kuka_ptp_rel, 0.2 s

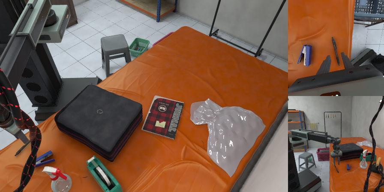R joints 87 283 0 -90 34, 86 -801 866, -1 1 -100, -85 52 1, 40. Torso joints 622. Camera 651 -1316 1778, 3 64 -77, 100 -4 0

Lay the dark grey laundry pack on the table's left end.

SET_torso({t1 7.2})
